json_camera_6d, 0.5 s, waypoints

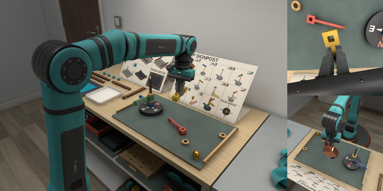R 167 -11 980, -5 93 37, -81 -25 53, 7. Camera 624, -3 -88 -47
{"arm": {"position": [0.167, -0.011, 0.980], "rotation": [-0.581, 0.276, -0.766, -0.813, -0.249, 0.526], "gripper": 0.007}}

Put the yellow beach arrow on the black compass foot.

{"arm": {"position": [0.094, -0.090, 0.978], "rotation": [-0.978, -0.183, 0.103, 0.179, -0.468, 0.865], "gripper": 0.000}}
